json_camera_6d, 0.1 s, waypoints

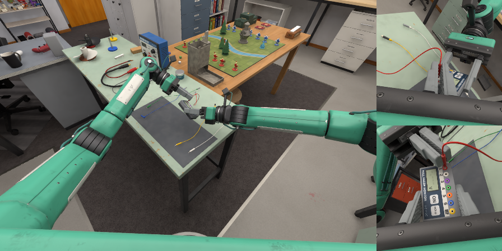R 10 -64 700, -88 -14 45, 47 -8 88, 55. L 6 -127 709, 83 53 17, -11 46 -88, 5. Camera 591, 0 -66 -75
{"right": {"position": [0.010, -0.064, 0.700], "rotation": [0.089, -0.987, -0.133, 0.466, -0.077, 0.881], "gripper": 0.055}, "left": {"position": [0.006, -0.127, 0.709], "rotation": [0.547, -0.712, -0.440, -0.112, 0.459, -0.881], "gripper": 0.005}}

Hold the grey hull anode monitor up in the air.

{"right": {"position": [0.010, -0.065, 0.700], "rotation": [0.094, -0.986, -0.137, 0.467, -0.078, 0.881], "gripper": 0.045}, "left": {"position": [0.004, -0.127, 0.710], "rotation": [0.553, -0.713, -0.431, -0.099, 0.457, -0.884], "gripper": 0.000}}
